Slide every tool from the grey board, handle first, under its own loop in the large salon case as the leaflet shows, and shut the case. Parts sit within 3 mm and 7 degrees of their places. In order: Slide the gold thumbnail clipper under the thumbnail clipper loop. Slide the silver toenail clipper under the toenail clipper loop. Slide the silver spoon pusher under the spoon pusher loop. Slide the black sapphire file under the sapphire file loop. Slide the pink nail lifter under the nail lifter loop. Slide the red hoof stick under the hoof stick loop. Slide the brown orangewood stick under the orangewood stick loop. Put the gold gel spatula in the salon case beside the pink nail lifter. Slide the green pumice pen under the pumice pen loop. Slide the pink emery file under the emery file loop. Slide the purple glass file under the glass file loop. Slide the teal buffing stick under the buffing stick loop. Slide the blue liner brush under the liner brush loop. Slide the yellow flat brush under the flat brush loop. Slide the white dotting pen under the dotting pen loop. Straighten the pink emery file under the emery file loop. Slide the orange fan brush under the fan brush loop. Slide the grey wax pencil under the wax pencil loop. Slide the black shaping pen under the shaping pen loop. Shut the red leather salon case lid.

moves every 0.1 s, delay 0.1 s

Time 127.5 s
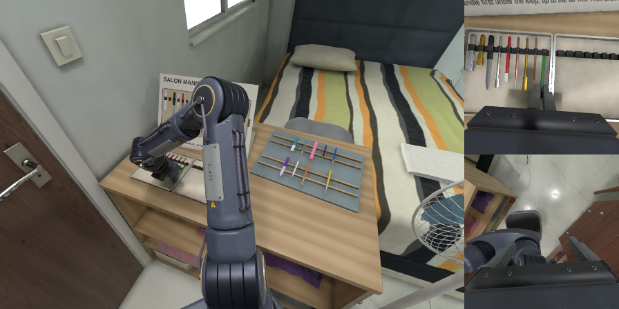C545 R587585197500600500539500408110e515537168 L444659385515592536592501461005e493555345 E567544

L506499513
L507499514
L506499513
L505499510
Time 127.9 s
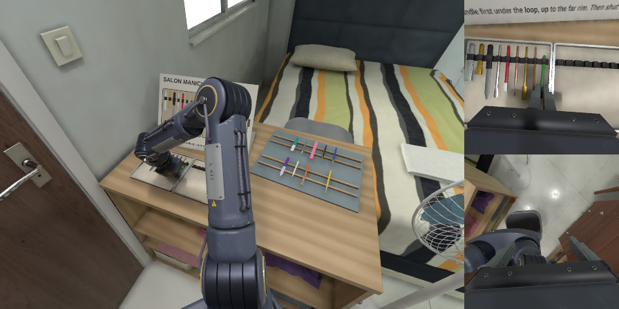C545 R587585197500600500539500408110e515537168 L446659390515592536592501461005e494556346 E567544

L503499506
L502499502
hold
hold
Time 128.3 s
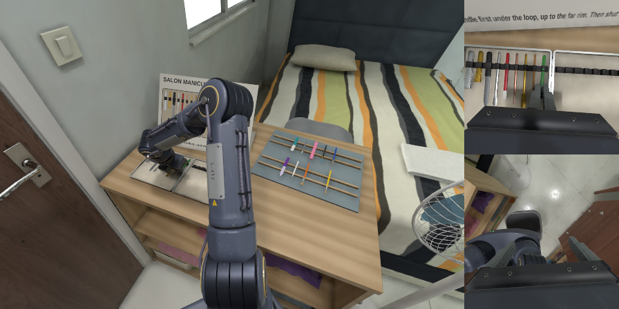C545 R587585197500600500539500408110e515537168 L447659393515592536592501461005e495557347 E567544

L500499499500500500510
L500499499500500500505
hold
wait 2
L501499499
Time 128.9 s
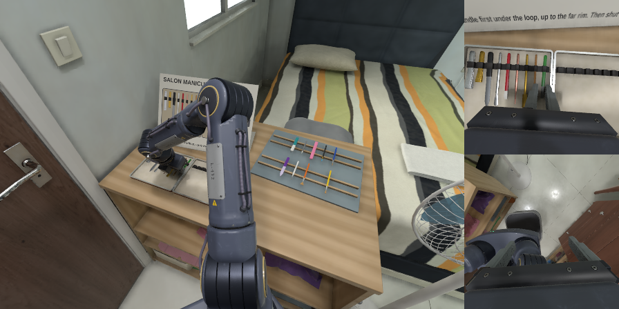C545 R587585197500600500539500408110e515537168 L447659393515592536592501461015e495557347 E567544

L501498499
L500494499
L501489499e504496496
L509486501
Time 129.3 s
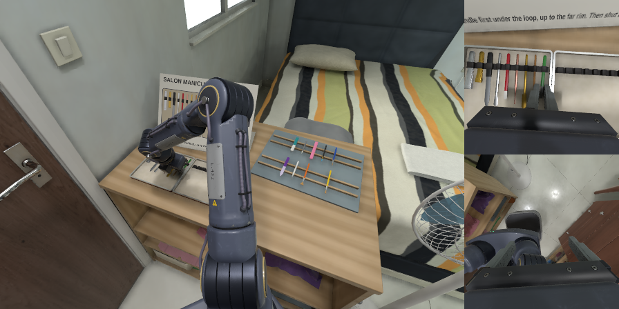C545 R587585197500600500539500408110e515537168 L448658393515592536592501461010e495556346 E567544

L521486502
L535488503
L545490504501501500500
L551492505
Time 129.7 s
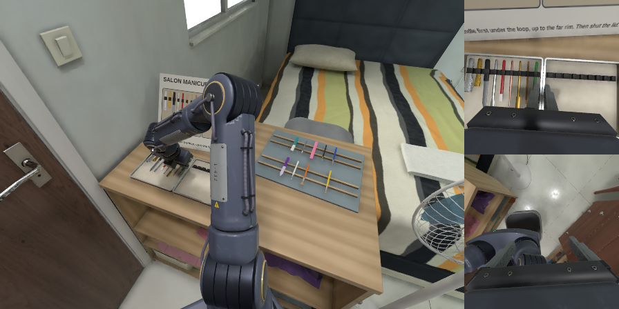C545 R587585197500600500539500408110e515537168 L455653394515592536592501461010e499551341 E567544

L553493505500501499500e514484478
L555495506500501499500e514487481
L555496506e514489483
L554496506501501500500e513491485
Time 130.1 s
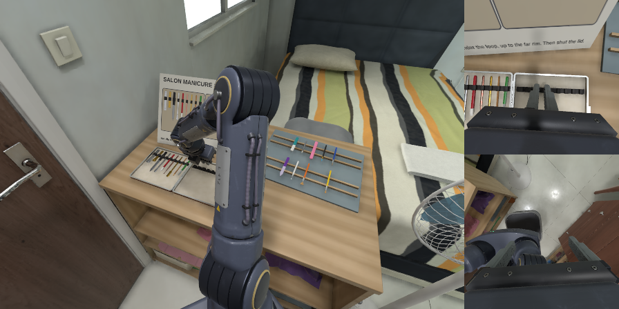C545 R587585197500600500539500408110e515537168 L477651397516592537592500460010e505544332 E567544

L555496506e515494487
L553496506501501499500e518497490
L555497506
L553497506
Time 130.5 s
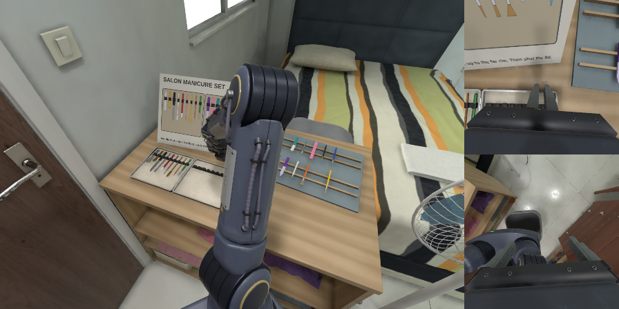C545 R587585197500600500539500408110e515537168 L499649400517591537591500459010e511541326 E567544

L555497506
L553498506501501500500
L554498506e533508495
L554498506501501499500e535511494
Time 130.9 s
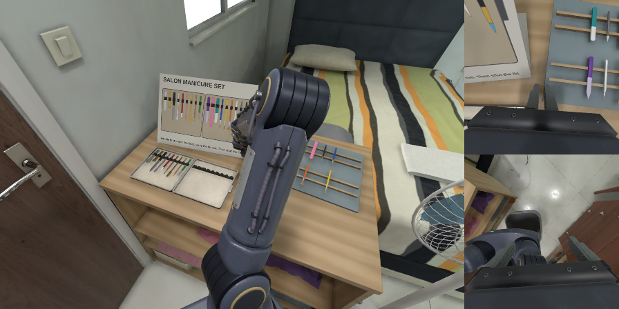C545 R587585197500600500539500408110e515537168 L521649403517591538591501458010e523542324 E567544

L553498507e535513494
L554499507501501499500e534515494
L553499507e533516495
L553499507500501499500e533518495
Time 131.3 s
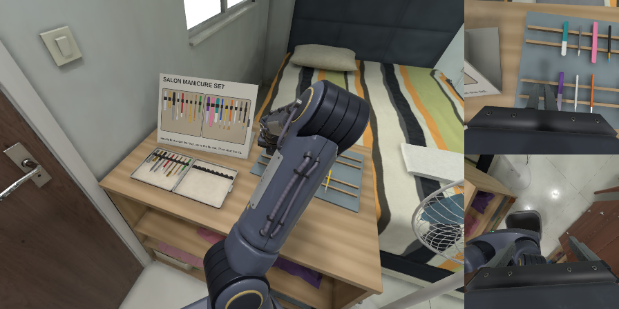C545 R587585197500600500539500408110e515537168 L543648406518591538590500457010e537547321 E567544

L554500507
L553501508501501500500
L551501508
L545501508501501499500
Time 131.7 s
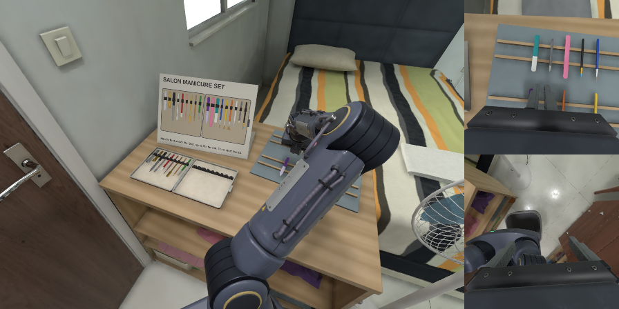C545 R587585197500600500539500408110e514537168 L565649409518591538590500456010e551556319 E567544

L535501507
L523502506500501499500
L514502505e509512502
L505501503
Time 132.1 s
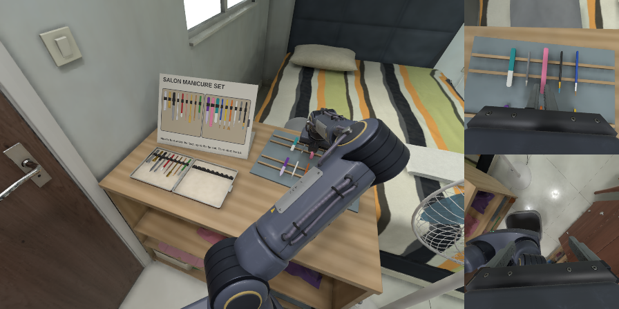C545 R586585197500600500539500408110e514537168 L581650412519590539590500455010e558563320 E567544

hold
hold
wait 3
L498499499
hold
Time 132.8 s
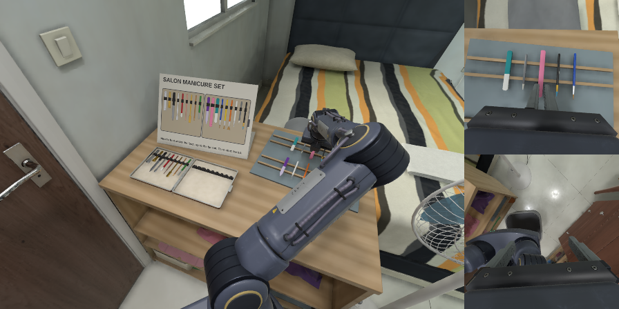C545 R587585197500600500539500408110e514537168 L582650413520590539589500455010e559565320 E567544

hold
hold
L500504501501500500514
L500510503
L500511503
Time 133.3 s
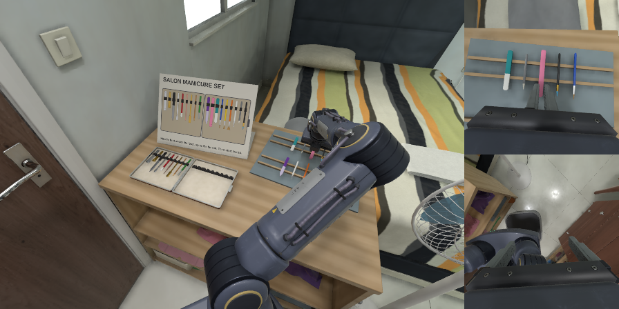C545 R587585197500600500539500408110e514537168 L582652414520590539589500455010e560566321 E567544

L500507503
L500505501
L500505500
L500505500
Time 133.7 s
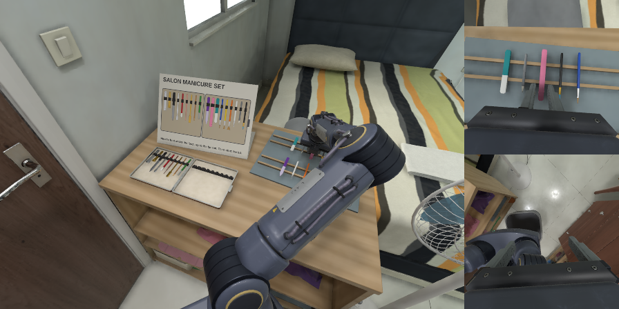C545 R587585197500600500539500408110e514537168 L582655415519590539589500455024e560568322 E567544

L499504500
L499503500
hold
hold
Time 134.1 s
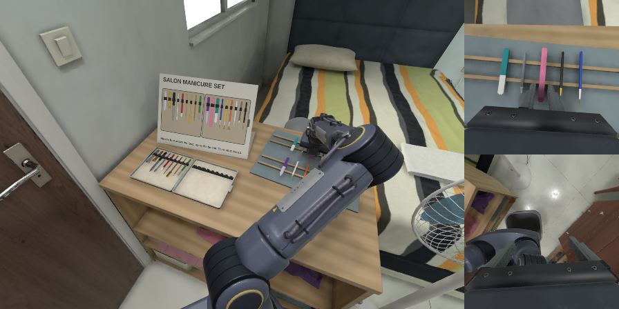C545 R587585197500600500539500408110e514537168 L582657415519590539589500455024e560568323 E567544

hold
L499498499500500500476
hold
hold
hold
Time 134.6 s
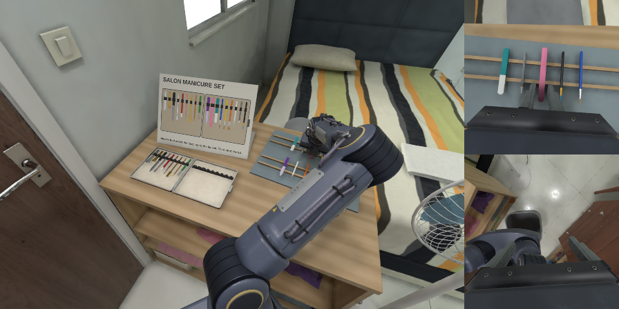C545 R587585197500600500539500408110e514537168 L582657415519590539589500455024e560568323 E567544

hold
hold
L500496499
L500491499
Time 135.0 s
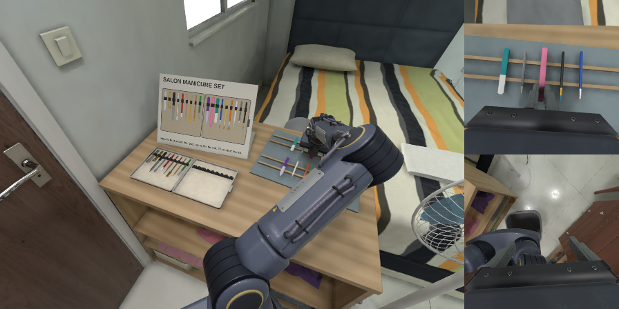C545 R587585197500600500539500408110e514537168 L582657415519590539589500455011e560568323 E567544

L494487498
L484487495500499500500
L470489490
L459492486e481476495
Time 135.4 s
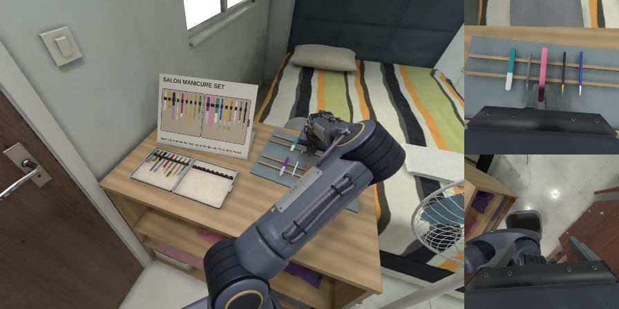C545 R586585197500600500539500408110e514537168 L578652413519590539590500456011e558565321 E567544

L450494484500499500500
L447495483
L445496483499499500500
L445497482499499501500
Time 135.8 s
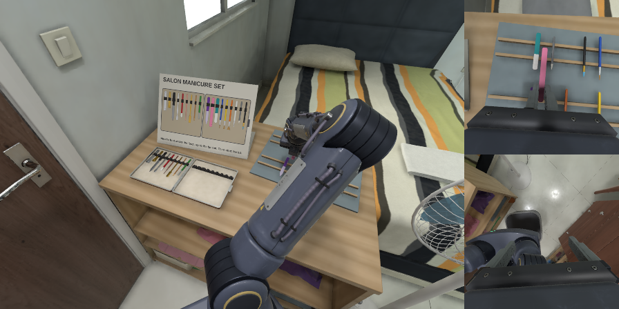C545 R587585197500600500539500408110e514537168 L559650407519590540590500457011e548554320 E567544

L444498482499498501500e465479499
L446499482e464481499
L445499483e461482500
L444499482500499500500e458483500
